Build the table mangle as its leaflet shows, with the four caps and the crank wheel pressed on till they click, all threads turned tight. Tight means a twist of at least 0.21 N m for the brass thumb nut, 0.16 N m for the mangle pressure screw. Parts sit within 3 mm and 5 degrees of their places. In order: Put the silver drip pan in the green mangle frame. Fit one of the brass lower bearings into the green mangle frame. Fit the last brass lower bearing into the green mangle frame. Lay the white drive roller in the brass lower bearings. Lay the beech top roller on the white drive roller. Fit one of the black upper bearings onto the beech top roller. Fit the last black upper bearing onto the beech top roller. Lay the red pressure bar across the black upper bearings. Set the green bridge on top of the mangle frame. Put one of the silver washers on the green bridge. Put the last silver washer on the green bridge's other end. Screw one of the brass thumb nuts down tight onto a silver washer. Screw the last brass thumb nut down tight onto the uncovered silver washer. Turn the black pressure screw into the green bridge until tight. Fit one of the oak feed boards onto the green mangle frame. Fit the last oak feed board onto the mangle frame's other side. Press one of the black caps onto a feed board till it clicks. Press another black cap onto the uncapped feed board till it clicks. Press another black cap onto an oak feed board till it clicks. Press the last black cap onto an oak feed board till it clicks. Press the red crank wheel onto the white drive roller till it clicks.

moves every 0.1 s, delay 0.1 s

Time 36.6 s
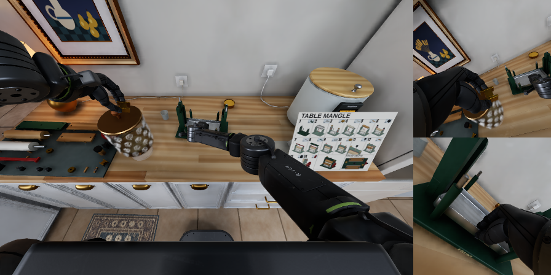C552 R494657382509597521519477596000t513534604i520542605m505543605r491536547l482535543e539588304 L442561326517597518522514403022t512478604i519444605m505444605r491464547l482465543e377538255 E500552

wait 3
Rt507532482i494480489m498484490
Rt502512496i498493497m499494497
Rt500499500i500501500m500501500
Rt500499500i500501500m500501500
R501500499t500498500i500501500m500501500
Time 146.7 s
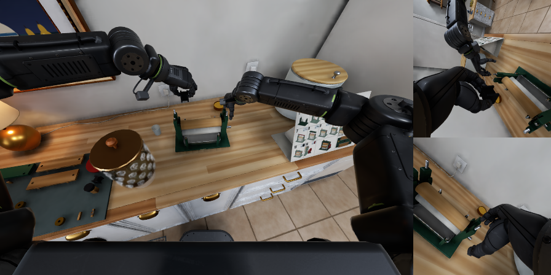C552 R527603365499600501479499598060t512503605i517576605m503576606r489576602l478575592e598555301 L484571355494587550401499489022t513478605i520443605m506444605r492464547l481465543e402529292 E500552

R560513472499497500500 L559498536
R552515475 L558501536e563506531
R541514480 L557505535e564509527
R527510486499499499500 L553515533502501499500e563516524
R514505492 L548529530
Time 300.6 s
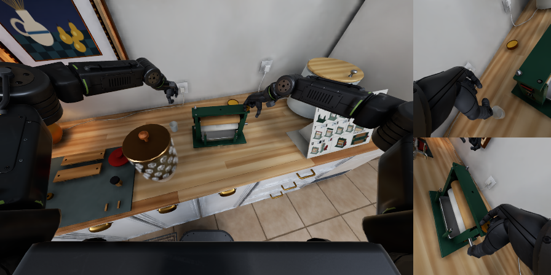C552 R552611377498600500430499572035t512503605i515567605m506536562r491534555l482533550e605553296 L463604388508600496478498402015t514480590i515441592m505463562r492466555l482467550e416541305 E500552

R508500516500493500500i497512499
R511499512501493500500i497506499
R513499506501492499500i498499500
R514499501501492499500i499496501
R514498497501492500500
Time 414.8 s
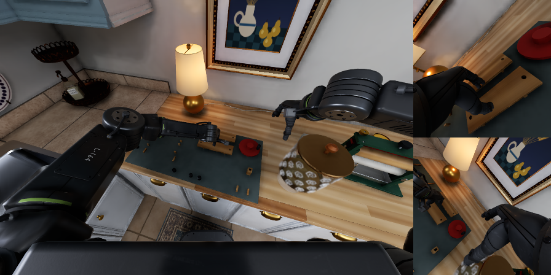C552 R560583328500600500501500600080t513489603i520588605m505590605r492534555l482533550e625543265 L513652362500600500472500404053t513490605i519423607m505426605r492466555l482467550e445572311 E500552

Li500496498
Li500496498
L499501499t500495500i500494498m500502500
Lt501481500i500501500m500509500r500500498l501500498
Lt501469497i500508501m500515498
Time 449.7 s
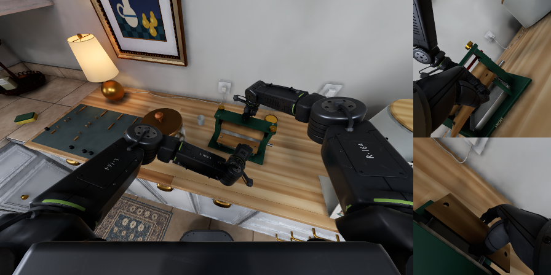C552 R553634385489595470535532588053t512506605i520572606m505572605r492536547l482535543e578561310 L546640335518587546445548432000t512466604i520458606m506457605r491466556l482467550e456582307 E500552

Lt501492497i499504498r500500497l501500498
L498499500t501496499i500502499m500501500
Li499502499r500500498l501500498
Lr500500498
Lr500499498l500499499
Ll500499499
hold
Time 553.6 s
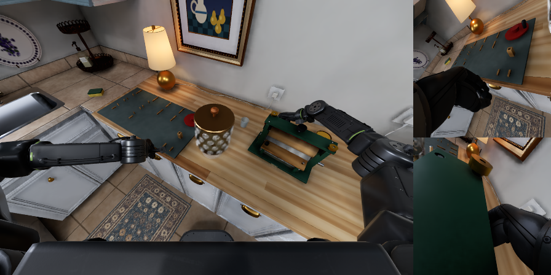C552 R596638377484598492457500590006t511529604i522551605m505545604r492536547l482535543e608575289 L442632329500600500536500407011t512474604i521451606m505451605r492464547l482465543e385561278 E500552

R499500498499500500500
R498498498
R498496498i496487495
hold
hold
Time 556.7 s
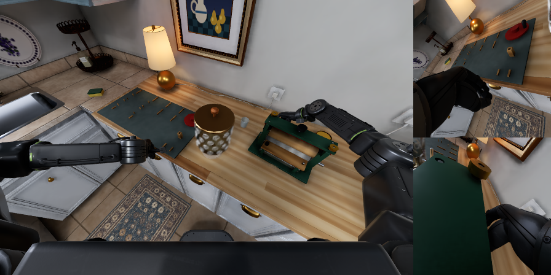C552 R596637376484598491457501590027t513520604i520559605m505559605r492535554l482533549e608574289 L442632329500600500536500407011t512474605i521451606m505451606r492464547l482465543e385561278 E500552

hold
hold
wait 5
R500498499t500504500i500497500m500495500
hold
Ri500497500
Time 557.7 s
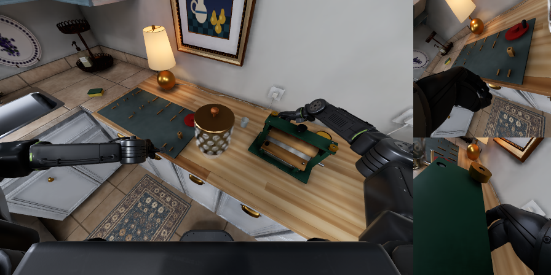C552 R595636376484598491457501590023t513521604i520558605m505557605r492534555l482533550e609574288 L442632329500600500536500407011t512474605i521451606m505451606r492464547l482465543e385561278 E500552

R499499499t499503500i500497500m500495500
Rt499503500i500497500
Rt500501500i500497500m500495500
Rt500498500i500497500m500495500
Ri500497500m500497500
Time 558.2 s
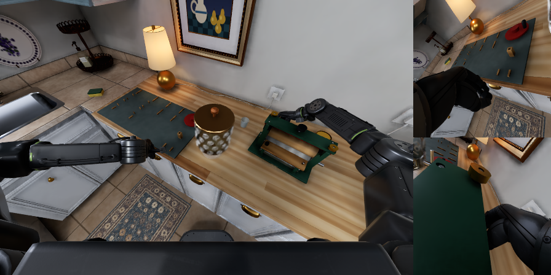C552 R595636376484598491457501590016t513524604i520553605m505551605r492534555l482533550e609573289 L442632329500600500536500407011t512474605i521451606m505451606r492464547l482465543e385561278 E500552

Ri500496501m500501500
hold
Ri500495500
Ri500493500
Rt500504499i499497499m500498499
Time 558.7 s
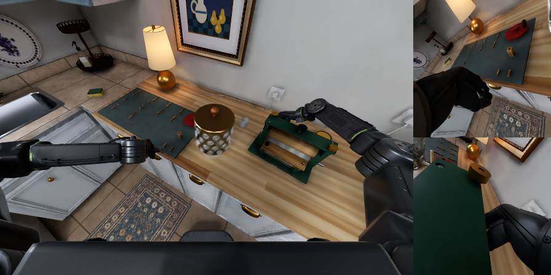C552 R595636376484598491457501590016t512521604i521549606m505551605r492534555l482533550e609573289 L442632329500600500536500407011t512474605i521451606m505451606r492464547l482465543e385561278 E500552

Rt501509498i498496497m500496498r500500498l500500499
Ri498496497l500500498
Rt501509498m500497499r500500497l501500498
Rt501510498i499494498m500496499l501500498
Rt501511498i499493498r500500498l501500498
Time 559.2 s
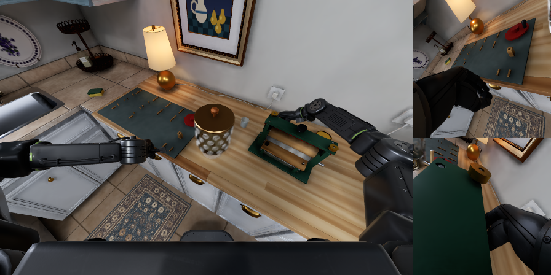C552 R595636376484598491457501590013t512523604i520548605m505549605r492534553l482533548e609574289 L442632329500600500536500407011t512474605i521451606m505451606r492464547l482465543e385561278 E500552

Rm500495498r500500498
Rr500500498l500500498
Rr500500498l500500498
hold
Rt501512496r500500498l500500498
R499501498t502514496i498493497m499494497
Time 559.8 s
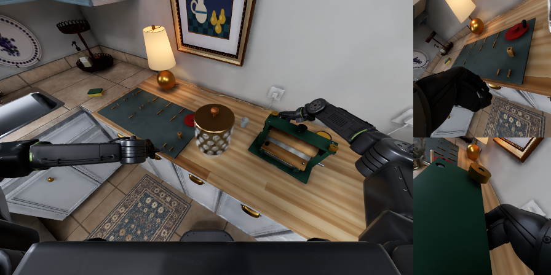C552 R595636376484598491457501590012t512524605i520548606m506549605r492533550l482533545e609573289 L442632329500600500536500407011t512474605i521451606m505451606r492464547l482465543e385561278 E500552

R499503498r499501498l500501499 Lt503484495m501505498
R500505498
R500507499t501515495i498492497
R500508499t502517495i498491497m500494498r500501499l500501499
R500509499t502519493i498490496m500493497
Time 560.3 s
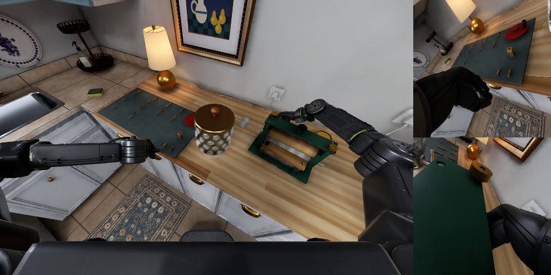C552 R595637377484598492457501590011t512524604i520548605m505548604r491534548l482534544e609574289 L442632329500600500536500407011t512475605i521451606m506451606r492464547l482465543e385561278 E500552

Rm500492497r500501499
R500508498t501519493r500501500
hold
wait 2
R500502498
R500497498
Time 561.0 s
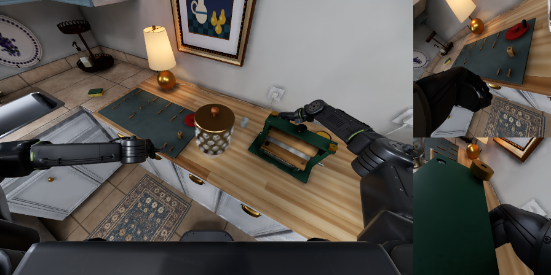C552 R595637377484598492457501590011t513524604i520548605m505548604r492536547l482535543e608575290 L442632330500600500536500407011t512475605i521451606m506451606r492464547l482465543e386561279 E500552

R500497498
hold
R500498498
Lt504484495
Rt500513496i499494498m500495497
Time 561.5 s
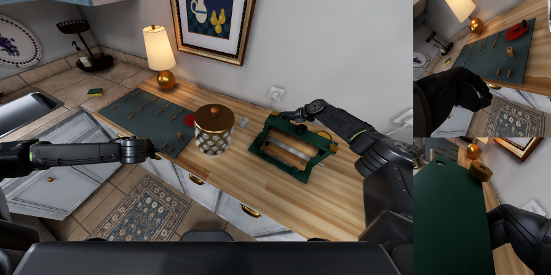C552 R595637376484598491457501590011t512525604i520548605m505548605r492536547l482535543e609574288 L442632329500600500536500407011t512475605i521451606m506451606r492464547l482465543e385561278 E500552

hold
hold
R500497499
R500496499
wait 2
R499496498
R499495498t500515495i498492497m499493497
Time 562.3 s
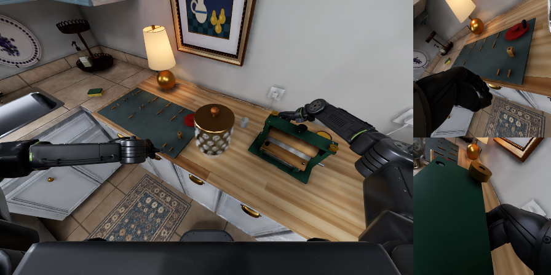C552 R595637376484598491457501590012t512524604i520549606m505549604r492536547l482535543e609574288 L442632329500600500536500407011t513475605i521451606m506451606r492464547l482465543e385561278 E500552

Rt500517495i498491497m499492497
Rt501519494i498490497m499491496
R500495499
Rt501520493i498488496m500490495
Rm500489495
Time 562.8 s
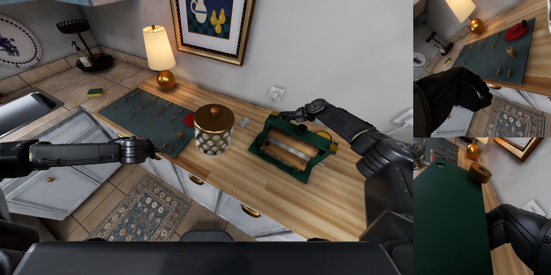C552 R595636376484598491457501590010t512525604i521549606m504548605r492536547l482535543e609574288 L442632329500600500536500407011t513475605i521451606m506451606r492464547l482465543e385561277 E500552

Rt500517494i498491497
R499499499t500507498i498497499m500495497 L501495500
Rt500499500i500502500m500500499 L505487503
Rt500498500i500503500m500501499 L509476506e505488509
Rt500498500i500503500m500502500 L514466509e508477515
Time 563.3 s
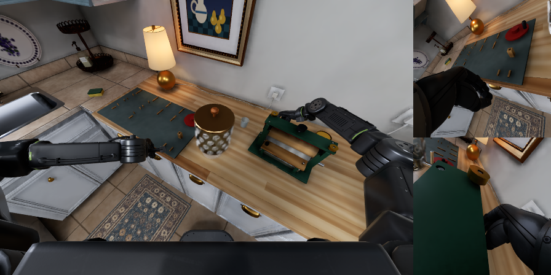C552 R595635376484598491457501590007t512527604i521546605m504548605r492536547l482535543e609573289 L443630329500600500536500407011t513475605i521451606m506451606r492464547l482465543e385560278 E500552

Rt500498500i500503500m500503500e498501502 L516458511e512466518
Rt500497500i500504500m500503500 L518454511e513461518
Rt501491500i500511500m501508500r500500502l500499503 L518452512e516455517
Rt501490500m501508500r500499503 L518452512e518453515
Rt501495501i499507500m501506501r500498504l500498505 L518452512e520450512
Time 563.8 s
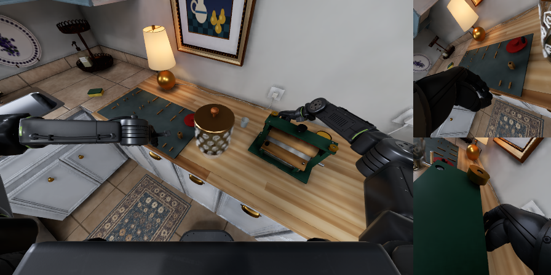C552 R595635376484598491457501590017t512522604i521552605m504553605r492536548l482535543e609573288 L449614334500600500536500407011t513475605i521451606m506451606r492464547l482465543e390547284 E500552

Rt500500501r500499505l500499503 L518451512e522451509
Rt500503500r500500503l500500503 L518451512e523449505
Rt500503500r500500503l501500501 L518451512501500499500e525449501
Rl501500501 L520454513e529450500
Rr500500502l500500501 L524458516e532458503
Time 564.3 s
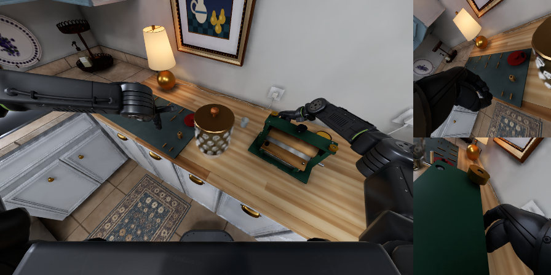C552 R595636376484598491457501590027t513519604i520559605m505559606r492534553l482533548e609573288 L457594340500600500536500407011t513475605i521451606m506451606r492464547l482465543e399527288 E500552

R499496498l500500501 L529466520e539464508
R499490499r500500501l500500501 L535477524e543475515
R501482501 L539488527e545486520
R505473504 L541495529
R509466508 L542498529501500499500
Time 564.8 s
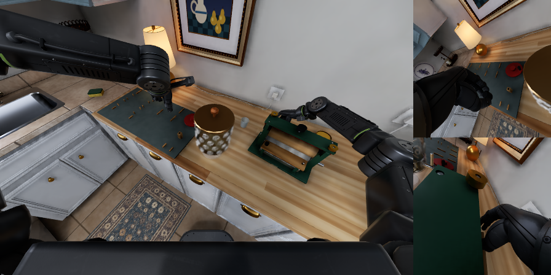C552 R595633377484598491457501590026t513520604i520559605m505559606r492534555l482533550e609572288 L470581349501600501537500407011t513475605i521451606m506451606r492464547l482465543e414512292 E500552

R511462510 L541499529
R511459511 L541500529502500499500
R510457510 L541501529
R502457500501499499500e502480503 L542501529e547513517
R489459484501497498500e519478483 L542500529
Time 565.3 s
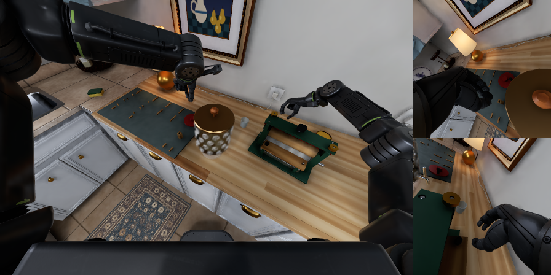C552 R599618381484598491457501590026t513520604i520559605m505559606r492534555l482533550e608566291 L487580362501600501537501407011t513475605i521451606m506451606r492464547l482465543e432515301 E500552

R476463466502496497500e532479467 L540500527502500499500
R466467453502495497500e534483457 L537500524
R460470447502495497500 L530500520
R456471445502495497500 L522500516
R455472446502495497500 L514501511
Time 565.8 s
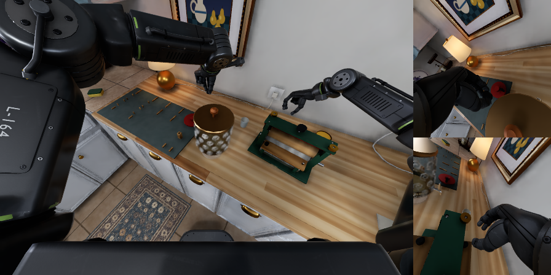C552 R591603369489599494453500588026t513520604i520559605m505559606r492534555l482533550e619558278 L504580374501600502537501407011t513475605i521451606m506451606r492464547l482465543e451521306 E500552

R455472446502495497500
R456472446502495496500 L501501502
R457472446502495496500
R458473446502495497500
R459473448501495497500
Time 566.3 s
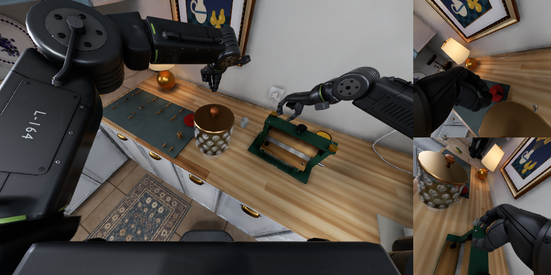C552 R574591347496600498447500585026t513520604i520559605m505559606r492534555l482533550e626554265 L508581378502600502537501407011t513475605i521451606m506451606r492464547l482465543e456524307 E500552

R464476453501495497500
R470481462501496498500
R479487474500497499500
R488493485
R494497493
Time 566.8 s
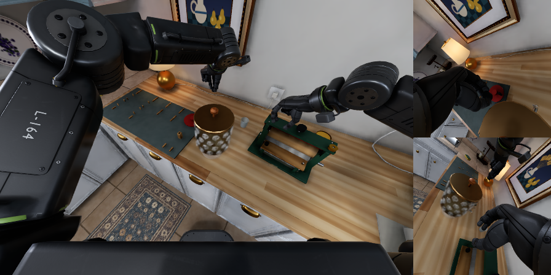C552 R561582330500600500442500582026t513520604i520559605m505559606r492534555l482533550e628552260 L508581378502600503537502407011t513475605i521451606m506451606r492464547l482465543e456524308 E500552

R497499497500499500500
hold
hold
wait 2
L499498498
R498499499 L499497497
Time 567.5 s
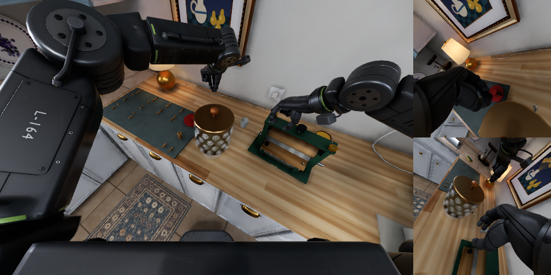C552 R560582328500600500441500581026t513520604i520559605m505559606r492534555l482533550e628551260 L508581378502600503537502407011t513475605i521451606m506451606r492464547l482465543e456524308 E500552

L499496496
L498497496
hold
hold
hold
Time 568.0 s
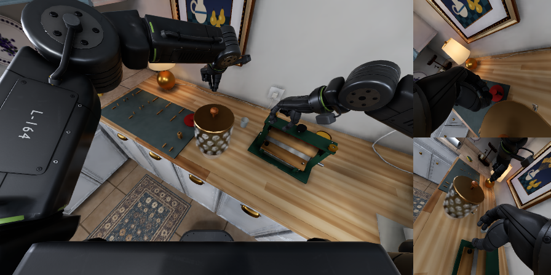C552 R559582328500600500441500581026t513520604i520559605m505559606r492534555l482533550e628551260 L508580377502600503537502407011t513475605i521451606m506451606r492464547l482465543e456523307 E500552

hold
B498497500
B495491500
B491483501
B487476501
B483469500
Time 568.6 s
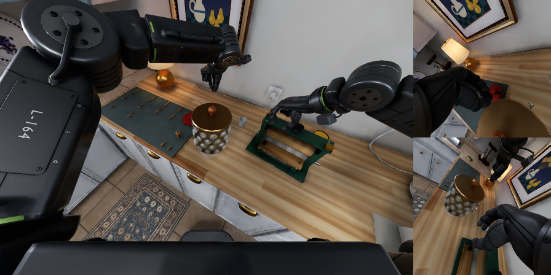C552 R560582328500600500441500581026t513520604i520559605m505559606r492534555l482533550e629551260 L508580377502600502537501407011t513475605i521451606m506451606r492464547l482465543e456523307 E500552

B480463500
B477458501
B475453502
B473449502
B471446501
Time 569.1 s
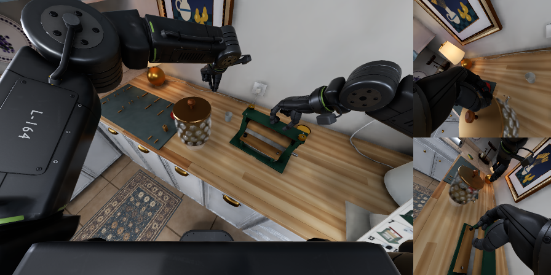C552 R560582328500600500441500581026t513520604i520559605m505559606r492534555l482533550e626551261 L508580377502600503537502407011t513475605i521451606m506451606r492464547l482465543e453523309 E500552

B469443501
B468442501
B468441501
B468441501
B469442502
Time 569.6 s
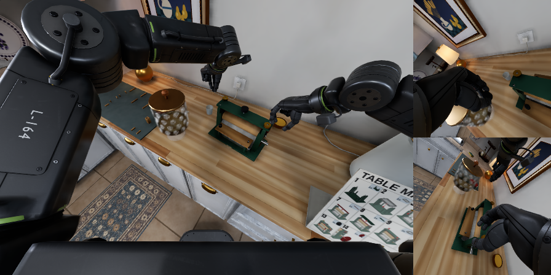C552 R559582328500600500441500581026t513520604i520559605m505559606r492534555l482533550e625551262 L508580377502600503537502407011t513475605i521451606m506451606r492464547l482465543e452523309 E500552

B470445502
B472448501
R497499499 B474452501
B476456501
B479461501
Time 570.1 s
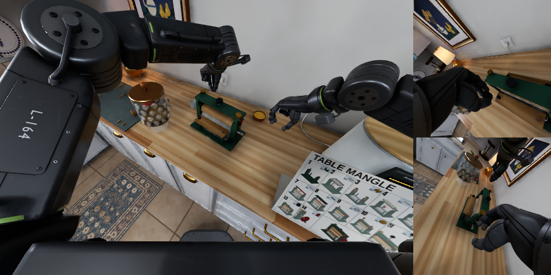C552 R559582329500600500441500581026t513520604i520559605m505559606r492534555l482533550e625551262 L507580377502600503537502407011t513475605i521451606m506451606r492464547l482465543e452523309 E500552

B482467501
B485474501
B489480500
B494487500
hold
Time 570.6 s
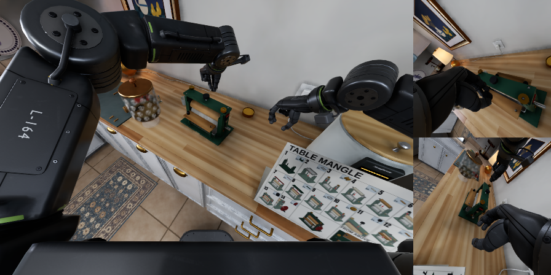C552 R559582329500600500441500581026t513520604i520559605m505559606r492534555l482533550e626551262 L507580377502600503537502407011t513475605i521451606m506451606r492464547l482465543e453523308 E500552

hold
hold
hold
hold
hold
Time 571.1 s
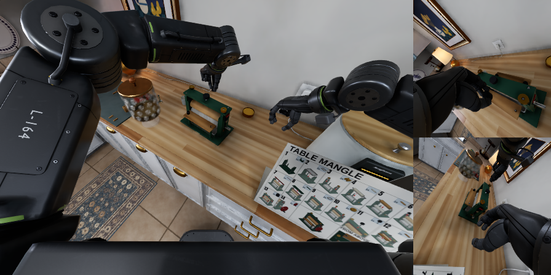C552 R559582328500600500441500581026t513520604i520559605m505559606r492534555l482533550e629551260 L508580377502600503537502407011t513475605i521451606m506451606r492464547l482465543e456523307 E500552

hold
hold
hold
hold
Lm499505497
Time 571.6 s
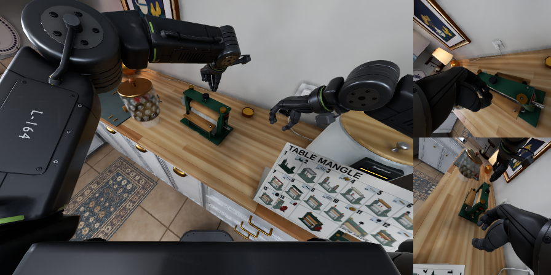C552 R559582328500600500441500581026t513520604i520559605m505559606r492534555l482533550e628551260 L508580377502600503537502407011t513475605i521451606m506451606r492464547l482465543e455523307 E500552

hold
hold
L495511497
L489523496
L483538494
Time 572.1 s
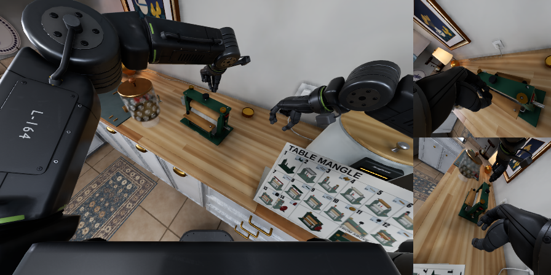C552 R559582328500600500441500581026t513520604i520559605m505559606r492534555l482533550e628551260 L507582377502600503537502407011t513475605i521451606m505451605r492464547l482465543e455523308 E500552

L480548493
L478554492500501500500
L479556492e482529509
L484555494e486535509
L491554497e492542509
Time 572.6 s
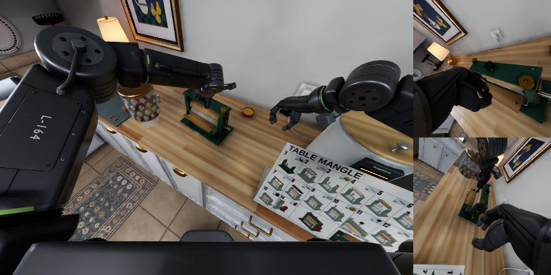C552 R559582328500600500441500581026t513520604i520559605m505559606r492534555l482533550e628551260 L500603374502600503536502407011t513475605i521451606m505451605r492464547l482465543e448531310 E500552

L500549501
L508544505e513543506
L514539507e518541503
L516535508
L515530507
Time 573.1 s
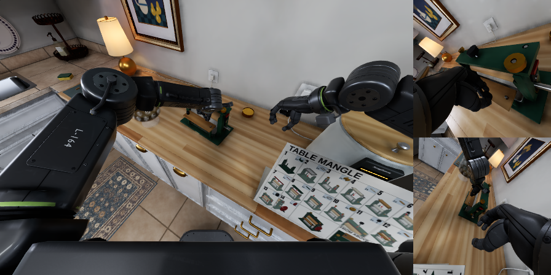C552 R559582328500600500441500581026t513520604i520559605m505559606r492534555l482533550e628551260 L502622376502600502536501407011t513475605i521451606m505452605r492464547l482465543e450548313 E500552

L512524505
L508515503
hold
hold
hold
